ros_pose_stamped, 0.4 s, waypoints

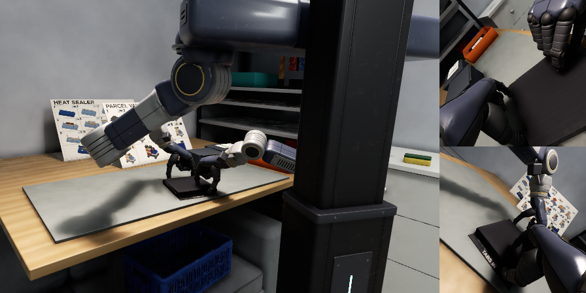R 370 123 36, 25 18 -95, 78 55 31, 23, tips 15 21 124, 15 74 126, 6 44 74, -10 40 66, -21 39 60. L 511 174 24, 0 1 -100, -18 98 1, 50, tips 15 -3 124, 15 -91 125, 6 -43 74, -10 -40 66, -21 -39 59. Base. Camera -546 366 363, 93 -30 -20, -30 -95 4
right_pose: {position: {x: 0.3704, y: 0.1231, z: 0.0356}, orientation: {x: 0.454, y: 0.877, z: 0.140, w: 0.070}}
right_gripper: {position: 0.0231}
right_thumb: {thumb_x: 0.0151, thumb_y: 0.0205, thumb_z: 0.1242}
right_index: {index_x: 0.0149, index_y: 0.0737, index_z: 0.1256}
right_middle: {middle_x: 0.0065, middle_y: 0.0436, middle_z: 0.0741}
right_ring: {ring_x: -0.0102, ring_y: 0.0400, ring_z: 0.0660}
right_little: {little_x: -0.0212, little_y: 0.0389, little_z: 0.0597}
left_pose: {position: {x: 0.5108, y: 0.1743, z: 0.0237}, orientation: {x: -0.090, y: 0.996, z: 0.006, w: 0.002}}
left_gripper: {position: 0.0496}
left_thumb: {thumb_x: 0.0151, thumb_y: -0.0026, thumb_z: 0.1242}
left_index: {index_x: 0.0151, index_y: -0.0911, index_z: 0.1252}
left_middle: {middle_x: 0.0061, middle_y: -0.0433, middle_z: 0.0740}
left_ring: {ring_x: -0.0098, ring_y: -0.0403, ring_z: 0.0657}
left_little: {little_x: -0.0213, little_y: -0.0387, little_z: 0.0592}
base: {forward: 0.0000, left: 0.0000, turn_left: 0.000}

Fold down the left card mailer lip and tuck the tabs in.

right_pose: {position: {x: 0.3714, y: 0.1210, z: 0.0352}, orientation: {x: 0.454, y: 0.878, z: 0.135, w: 0.071}}
right_gripper: {position: 0.0076}
right_thumb: {thumb_x: 0.0119, thumb_y: 0.0301, thumb_z: 0.1220}
right_index: {index_x: 0.0149, index_y: 0.0760, index_z: 0.1249}
right_middle: {middle_x: 0.0065, middle_y: 0.0436, middle_z: 0.0742}
right_ring: {ring_x: -0.0102, ring_y: 0.0403, ring_z: 0.0657}
right_little: {little_x: -0.0216, little_y: 0.0386, little_z: 0.0597}
left_pose: {position: {x: 0.5074, y: 0.1724, z: 0.0232}, orientation: {x: -0.086, y: 0.996, z: 0.007, w: -0.001}}
left_gripper: {position: 0.0497}
left_thumb: {thumb_x: 0.0185, thumb_y: -0.0034, thumb_z: 0.1247}
left_index: {index_x: 0.0178, index_y: -0.0916, index_z: 0.1253}
left_middle: {middle_x: 0.0061, middle_y: -0.0433, middle_z: 0.0741}
left_ring: {ring_x: -0.0099, ring_y: -0.0404, ring_z: 0.0656}
left_little: {little_x: -0.0210, little_y: -0.0387, little_z: 0.0592}
base: {forward: 0.0000, left: -0.0001, turn_left: 0.000}
